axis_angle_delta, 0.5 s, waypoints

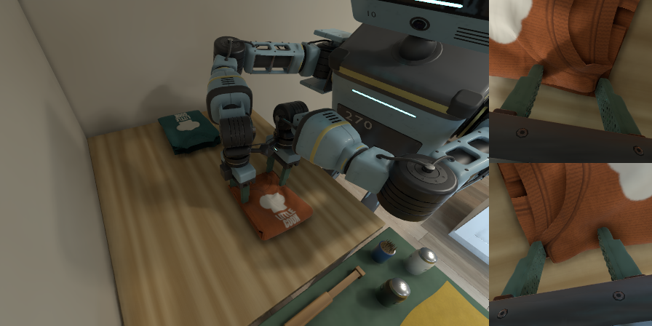R 525 -149 25, -6 7 -100, 20 98 6, 59. L 391 -125 28, 8 5 -100, -20 -98 -6, 59. Base. Camera 824 160 536, -52 -52 -68, -75 65 8

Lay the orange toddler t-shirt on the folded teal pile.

right position: 0.0 0.0 -0.7
left position: 0.0 0.0 -0.8
base: 0.0 0.0 0.0
